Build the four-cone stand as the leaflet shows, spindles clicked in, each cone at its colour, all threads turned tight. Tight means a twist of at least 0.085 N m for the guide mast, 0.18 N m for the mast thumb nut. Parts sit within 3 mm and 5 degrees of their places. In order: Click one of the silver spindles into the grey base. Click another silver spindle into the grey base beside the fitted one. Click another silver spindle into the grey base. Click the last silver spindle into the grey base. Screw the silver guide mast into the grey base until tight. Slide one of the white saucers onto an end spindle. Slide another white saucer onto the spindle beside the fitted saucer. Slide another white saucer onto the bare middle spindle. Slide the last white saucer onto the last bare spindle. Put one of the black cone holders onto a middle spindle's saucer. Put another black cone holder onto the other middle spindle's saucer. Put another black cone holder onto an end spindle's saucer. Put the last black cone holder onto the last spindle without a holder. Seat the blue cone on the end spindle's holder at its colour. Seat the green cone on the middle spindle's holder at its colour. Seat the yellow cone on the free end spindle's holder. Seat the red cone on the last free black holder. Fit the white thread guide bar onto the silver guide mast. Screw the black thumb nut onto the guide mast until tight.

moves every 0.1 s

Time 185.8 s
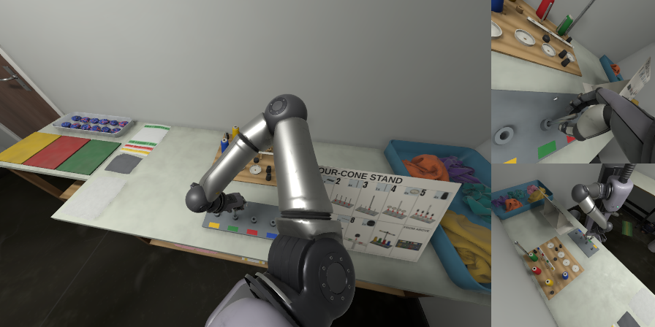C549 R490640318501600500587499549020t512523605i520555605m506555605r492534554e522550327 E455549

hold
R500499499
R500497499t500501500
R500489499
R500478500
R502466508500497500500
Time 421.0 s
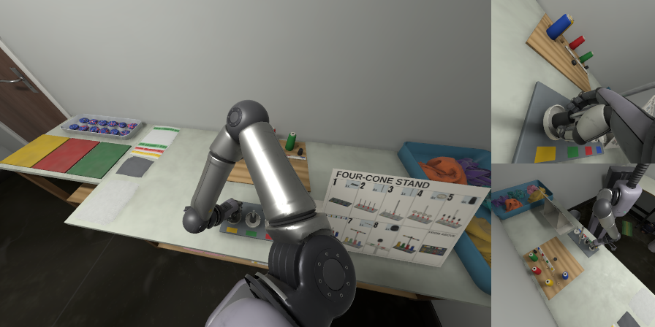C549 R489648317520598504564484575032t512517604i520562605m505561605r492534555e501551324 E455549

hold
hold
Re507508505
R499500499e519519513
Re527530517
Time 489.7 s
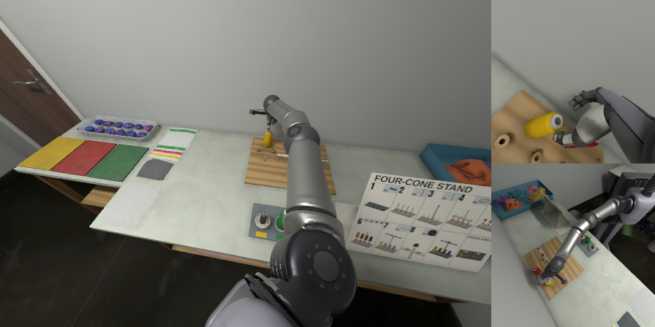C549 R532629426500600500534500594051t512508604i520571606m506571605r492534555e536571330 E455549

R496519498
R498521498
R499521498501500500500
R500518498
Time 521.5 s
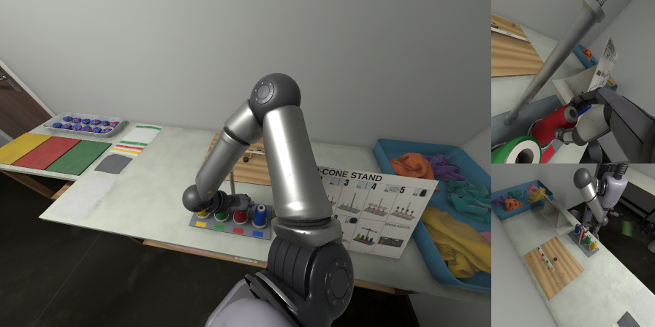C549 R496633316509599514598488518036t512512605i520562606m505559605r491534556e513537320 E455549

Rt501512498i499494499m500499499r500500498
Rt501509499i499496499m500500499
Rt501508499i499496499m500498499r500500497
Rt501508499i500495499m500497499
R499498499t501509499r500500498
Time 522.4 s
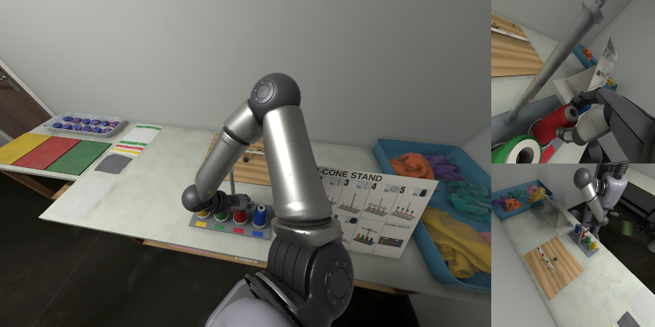C549 R496633316509599514598488518034t513514604i521561605m505560605r491534550e513537320 E455549

Rr500501498
Rt501510498m500496499r500501498
Rt500505500i500497500m500498500r500500499
Rt500499500i501500500m500501500r500499501
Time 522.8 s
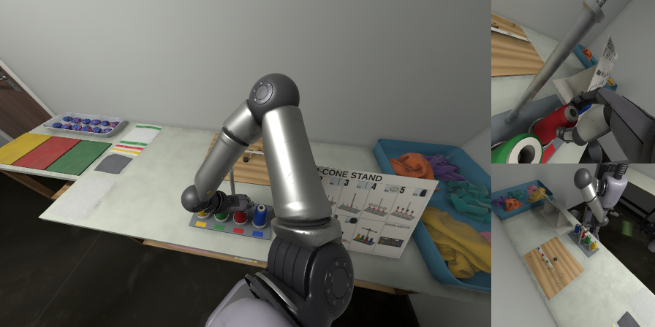C549 R496633315509599514598488518034t512514604i520562605m505560605r491535548e513537320 E455549

Rt500498500i500501500m500502500
R500500499t500498500i500503500m500503500
Rt500497500i499504500m500504500
Rt500495500i500507500m500507500r500500502
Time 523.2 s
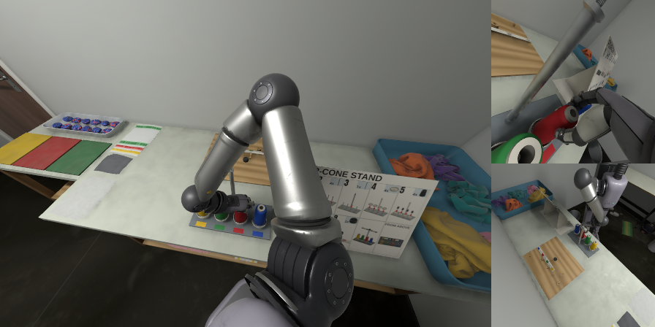C549 R496633316509599514598488518040t512512605i521564605m505563605r491534549e513537320 E455549

Rt500496500i500506500m500506500r500500504
Rt500498500i500504500r500500504
Rm500502500r500500504
hold
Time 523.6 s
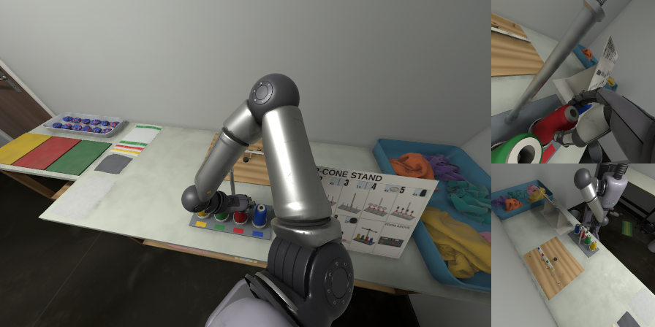C549 R496633315509599514598488518049t512508605i521570605m505569605r491534554e513537320 E455549

hold
hold
R499486499
R499472499t501504500i499496500m500496500
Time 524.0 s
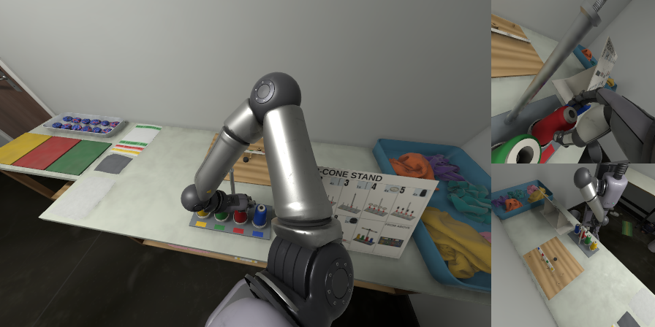C549 R496631315509599514598488518049t512508605i520570605m505570605r491534555e514537320 E455549

R497454499500499501500t501505500i499495500m500495500
R494442499500497501500t500505500i500495500
R492434502499496501500t500505500i500495500m500495500e537476482
R491432506499495501500t500504500i500495500m500496500e536480482
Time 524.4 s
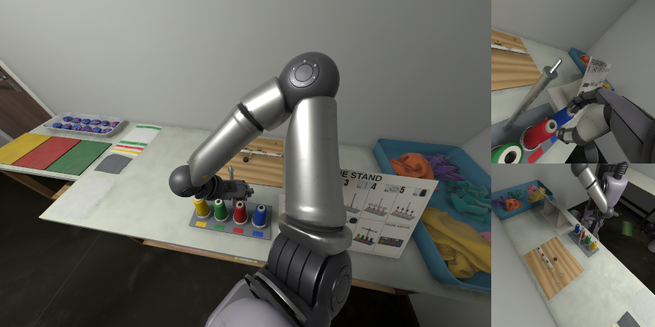C549 R494611316507599514597490522037t513514605i520564606m505563605r491534555e524528315 E455549

R491433513499494502500t500504500e536486484
R492436522498493503500t500504500
R494446536497491504500t500502500
R496459549496491505500
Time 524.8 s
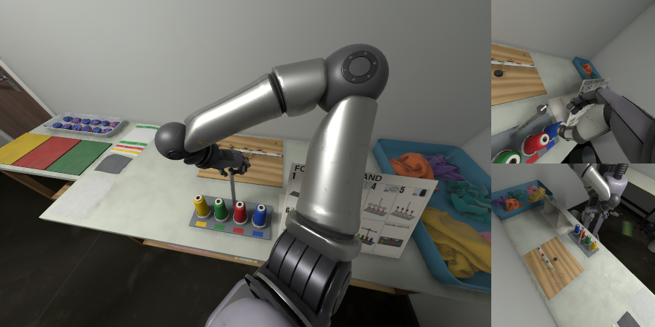C549 R491590325502599511595495531031t513518605i520561606m505562605r491534555e536525310 E455549

R500479559495491506500
R502496565494491507500
R505512566494492508500
R506523565494493508500
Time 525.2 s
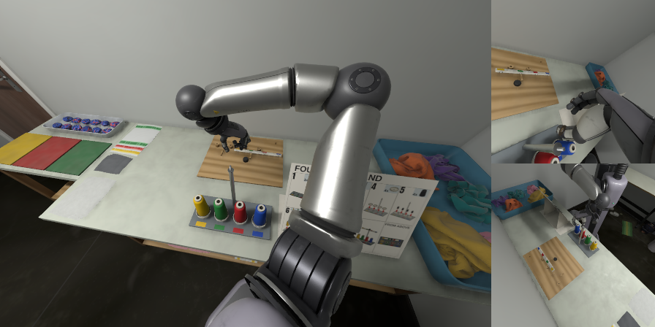C549 R492589347492600503592506540031t513518605i520561606m505561605r491534555e544531314 E455549

R508530563495493507500
R509534562495493507500
R511536561494492507500
R513537560494491507500
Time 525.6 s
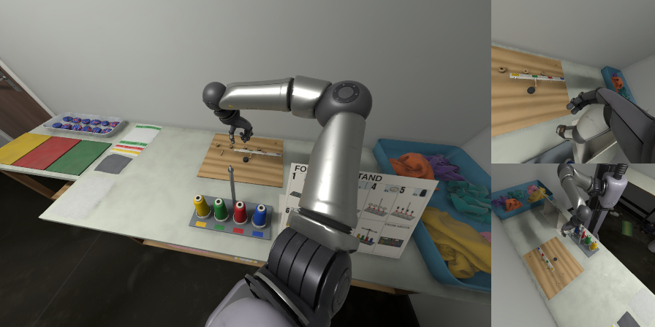C549 R494601368484598493587518547031t513518605i520561606m505561605r491534555e545540319 E455549

R516538558494490506500
R518538557495488505500
R522539555497486503500
R526539552499484502500
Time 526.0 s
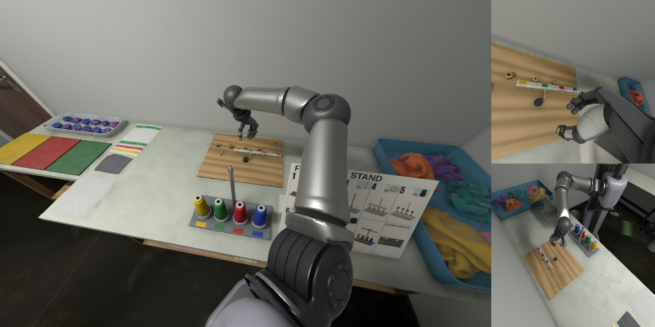C549 R501614387480597484578526557031t513518605i520561606m505561605r491534555e542548324 E455549

R531538546501481501500
R535537539501478500500
R538534530501477500500
R538531523501476500500
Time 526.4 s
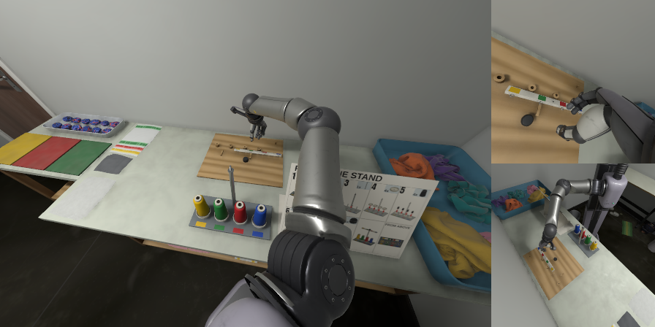C549 R513626400484596479561527575031t513518605i520561606m505561605r491534555e542557327 E455549

R537528518501476500500
R535525515501476500500
R533524512501476500500
R529522510501477500500
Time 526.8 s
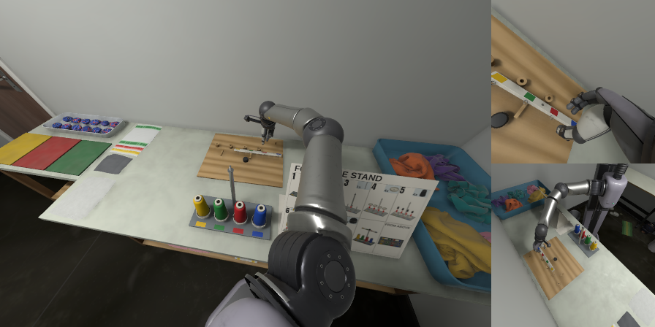C549 R525635406490596476537526589031t513518605i520561606m505561605r491534555e546564327 E455549

R524519508501478500500
R518515506501480499500
R511509503501486499500
hold
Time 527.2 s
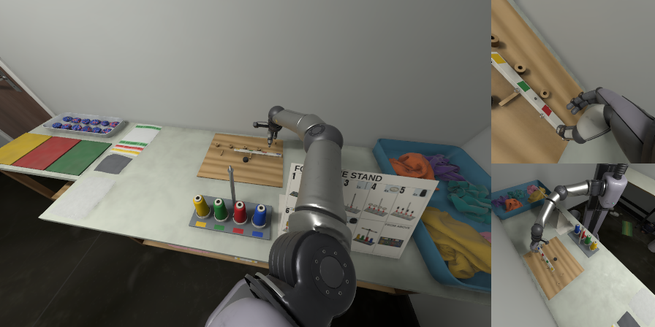C549 R531641408496597475517526595031t513518605i520561606m505561605r491534555e548569327 E455549

hold
hold
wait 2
B501501500
B508506500
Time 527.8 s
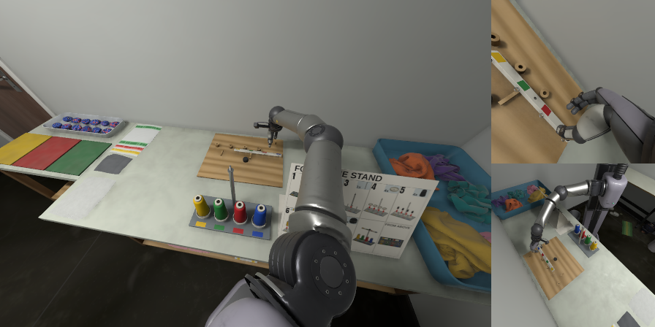C549 R531641408496597475516525595031t513518605i520561606m505561605r491534555e548569327 E455549

B520514500
R497499499 B531522500
B535525500
B531522500
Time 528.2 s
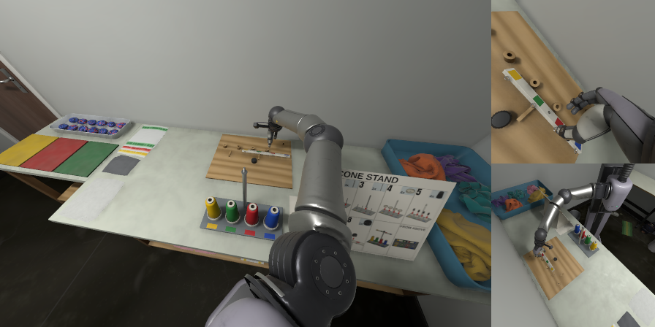C549 R531641408496597475516525595031t513518605i520561606m505561605r491534555e549569327 E455549

B519513500
R505499498500500501500
hold
hold
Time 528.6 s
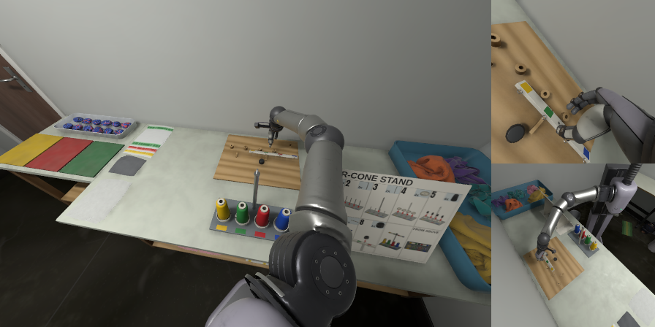C549 R532641408496597475516526595031t513518605i520561606m505561605r491534555e549569327 E455549

hold
hold
hold
hold
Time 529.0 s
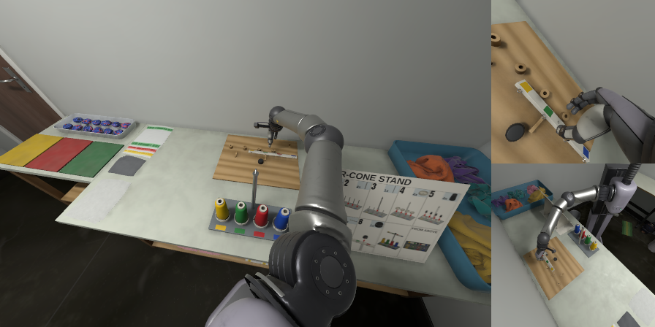C549 R532641408496597475516526595031t513518605i520561606m505561605r491534555e549569327 E455549

hold
hold
hold
R499506499
R498513499
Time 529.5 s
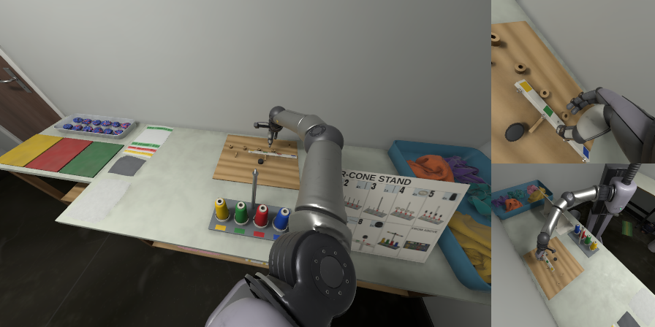C549 R531641408496597475516526595031t513518605i520561606m505561605r491534555e548569327 E455549

R498517499
R498516498
R499510498
hold
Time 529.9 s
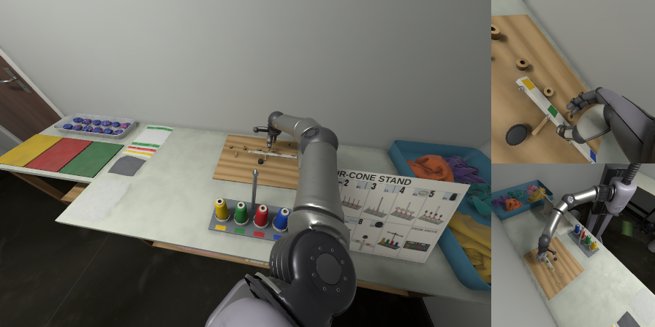C549 R531647408496597475516526595031t513518605i520561606m505561605r491534555e546571328 E455549

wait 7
R500498499
hold
hold
hold
R500508500
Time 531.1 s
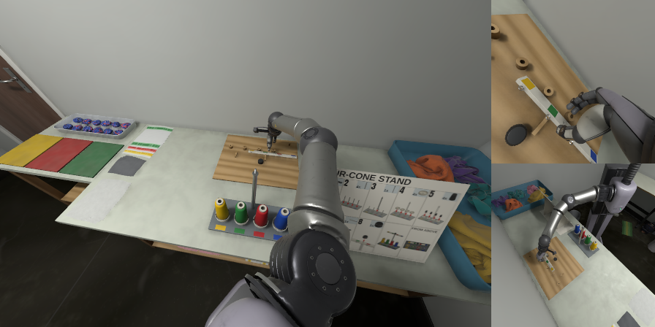C549 R531647408496597475516526595031t513518605i520561606m505561605r491534555e546571328 E455549

R499516501500501500500
R499521501
R499520501
R500518500
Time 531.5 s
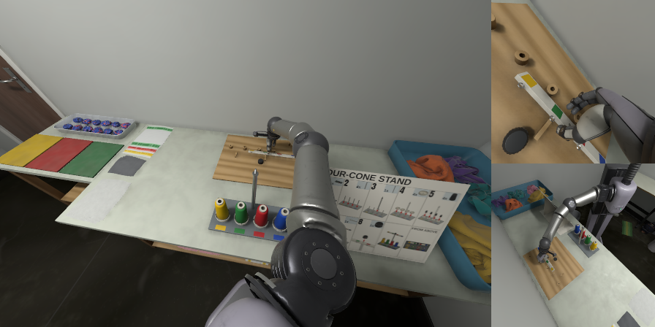C549 R531654408496597475517526595031t513518605i520561606m505561605r491534555e543575329 E455549

R499516499
R500511498
hold
hold
hold
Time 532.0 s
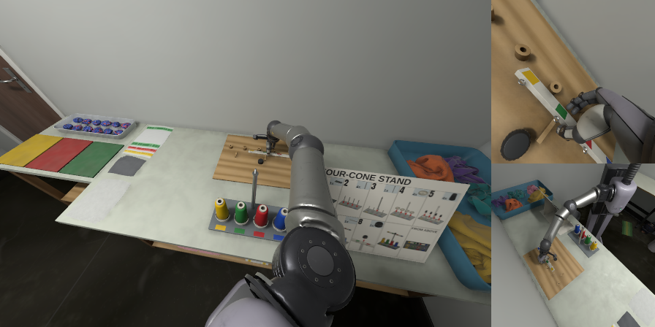C549 R531658409495597475517525595031t513518605i520561605m505561605r491534555e541578329 E455549

Ri500501500
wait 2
Rt500505500i500495500m500496500
hold
Rt500505500i500495500m500496500
R499499499t500505500i500495500m500496500
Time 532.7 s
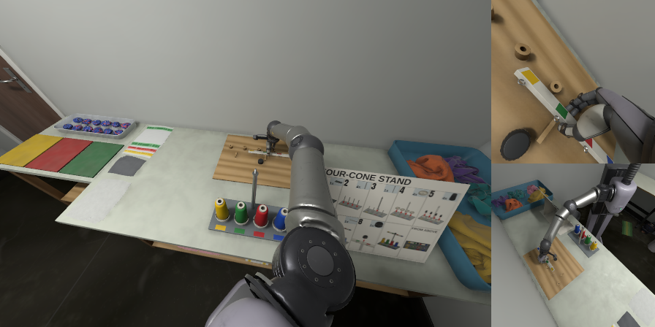C549 R531658408496597475517526595022t513522605i520556605m505557605r491534555e541578329 E455549

Rt499500500i500497500m500496500
Rt500499500i500500499m500496500
Rt500506498i500497499m500499499
Rt501515496i499494498m500497498r500500498
Rt502521493i499490498m500493497
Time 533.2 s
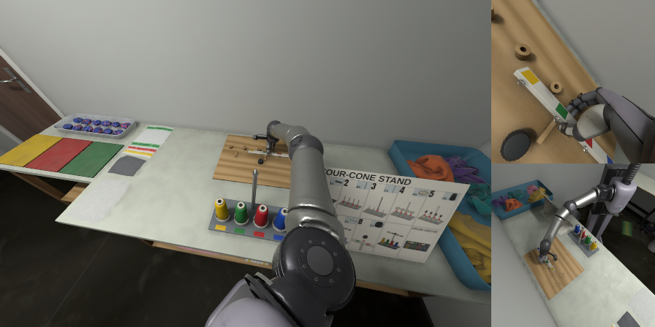C549 R531658408496597475517526595019t513524604i520555605m505555605r491534555e541578329 E455549

Rt502520493i499489497m500492497r500500497
hold
Rm499492497r500500498
Rr500500498
Rr500500498
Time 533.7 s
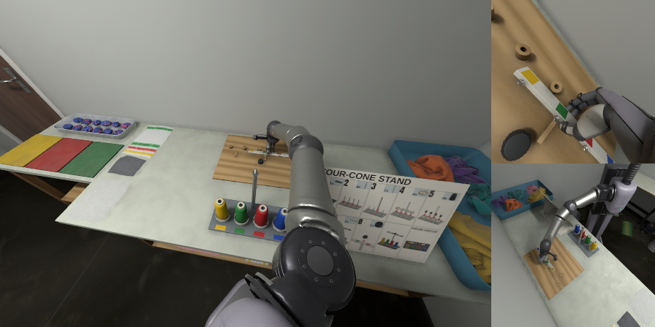C549 R531658408495597475517526595017t513525604i521554605m505555605r491534551e541578329 E455549

hold
Rr500501498
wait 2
R500494498r500501499
R499489498
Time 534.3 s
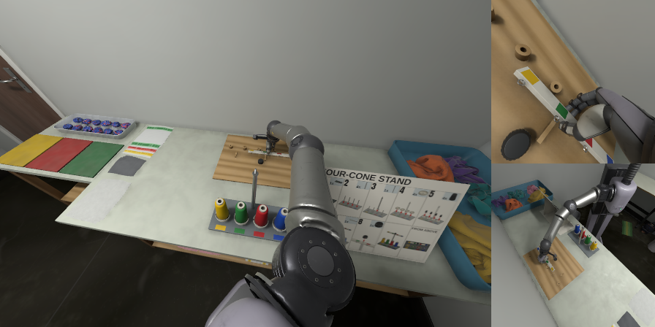C549 R531657408496597475517526595017t513525604i521554605m505555605r491535548e541578329 E455549

R499484498
R499482497
R500480497
R500480497
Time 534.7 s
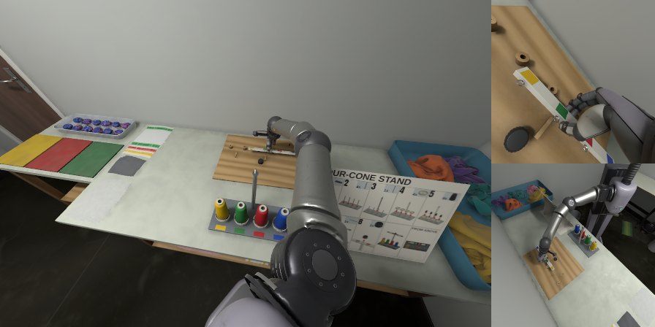C549 R531651408495597475517526595017t513525604i521554605m505555605r491535548e544574329 E455549

R500485498
hold
hold
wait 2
Rt503519494r500501499
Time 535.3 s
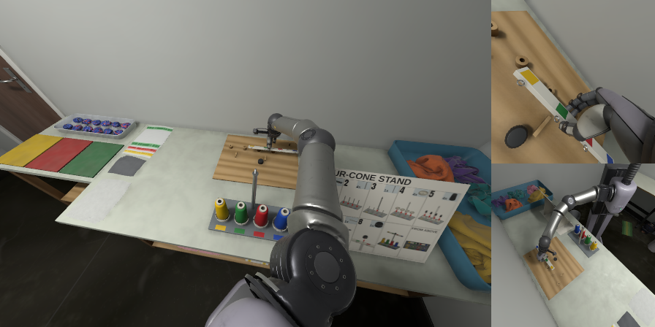C549 R531649408496597475517526595017t513525604i521554605m505555605r491535548e545572328 E455549

hold
hold
R499496498
R499490498e500490500
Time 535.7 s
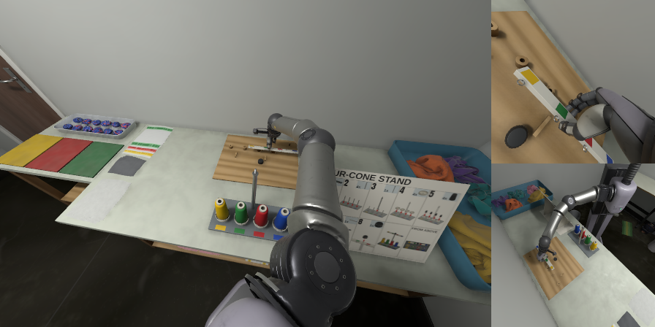C549 R531649408496597475517526595017t513525604i521554605m505555605r491536547e546572328 E455549

R499481499e499481500
R500472499e499473500
R500469498e500471500
R500469498e501471500
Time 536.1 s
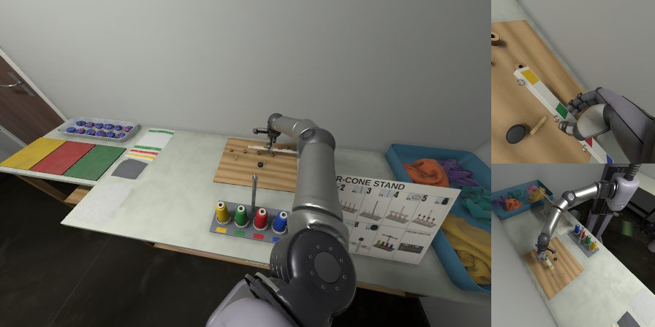C549 R531649408495597475517526595017t513525604i521554605m505555605r491536547e546572328 E455549

R500475498e499475500
R499484499
R499492499
hold
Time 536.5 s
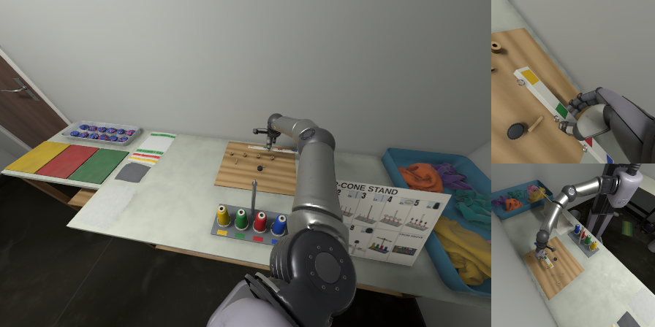C549 R531649408495597475517526595017t513525604i521554605m505555605r491536547e545572328 E455549

Rt503519493i497489496
hold
hold
hold
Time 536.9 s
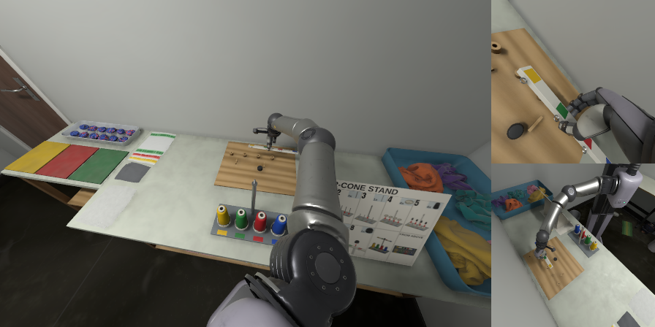C549 R531648408495597475517526595017t513525604i519554605m505555605r491536547e545572328 E455549

Re504504499
hold
hold
hold
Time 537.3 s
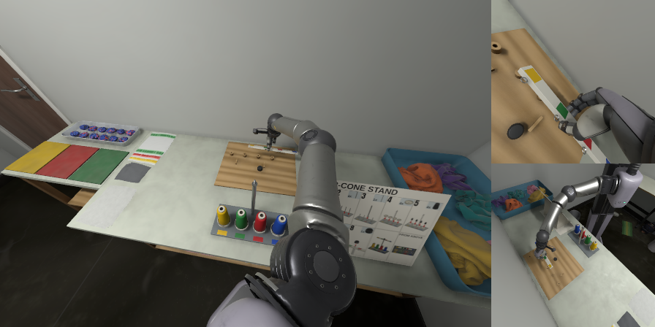C549 R531649408495597475517526595017t514525604i519555605m505555605r491536547e546573328 E455549

hold
Re508511497
Re508511497
Re508511497
Rt501519494e508511497
Re508511497
Re508511497
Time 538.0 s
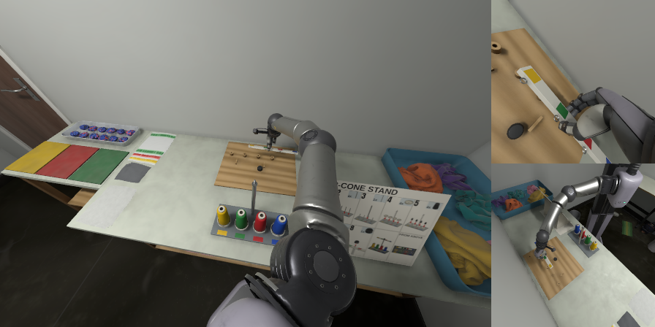C549 R531649408495597475517526595017t513525604i519554605m505555605r491536547e546573328 E455549

Re508511497
Re508511497
Re508511497
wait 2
R496490496502500500500
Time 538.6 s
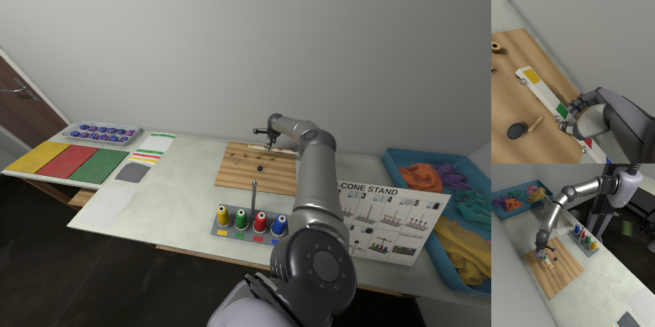C549 R531649408496597475517526595017t513525605i519554605m505555605r491536547e546573328 E455549

R492479493503500499500
R483466488505499499500
R476457483507499499500
R468452480509499499500
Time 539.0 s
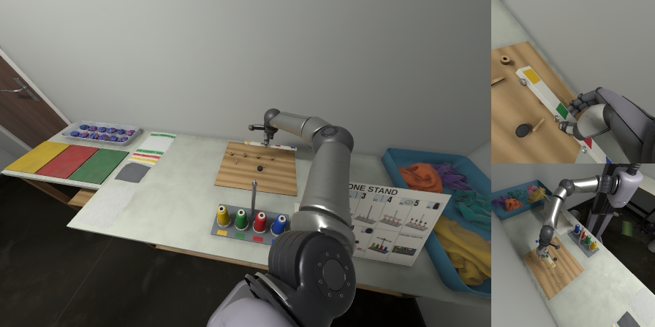C549 R525637404497598481516519597017t513525605i519554605m505555605r491536547e553568325 E455549

R465450478510499498500
R463449477511499498500
R462450476512499498500
R460451475512500498500
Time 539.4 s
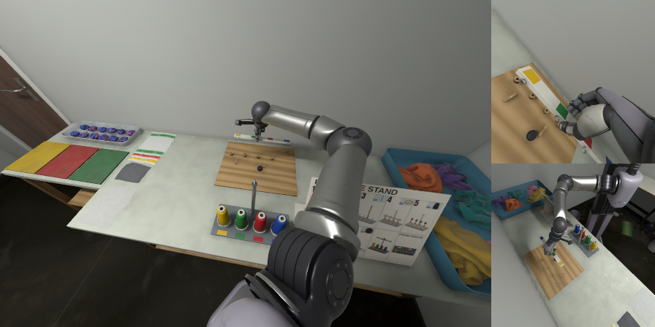C549 R512620397499600495515505599017t513525605i519554605m505555605r491536547e561566321 E455549

R458453474512500498500
R456456473513499498500
R455459472513499498500
R453463471513499498500
